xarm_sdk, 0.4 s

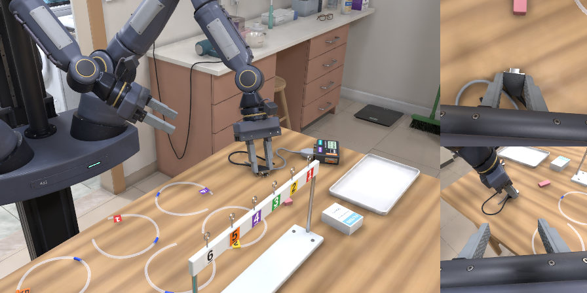R 380 183 150, 54 65 -53, 77 -64 0, 70. L 520 359 18, 41 -16 -90, -36 -93 1, 30. Camera 1187 -345 605, -67 57 -48, 65 76 0
right.set_servo_cartesian([380.2, 183.1, 150.3, 179.7, -58.0, 50.8])
right.set_gripper_position(542)
left.set_servo_cartesian([520.2, 358.9, 17.7, 179.6, -25.9, -20.9])
left.set_gripper_position(233)

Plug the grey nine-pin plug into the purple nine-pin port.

right.set_servo_cartesian([380.2, 183.0, 150.3, 179.7, -58.0, 50.8])
left.set_servo_cartesian([521.4, 366.5, 17.6, 180.1, -26.1, -21.1])
left.set_gripper_position(326)
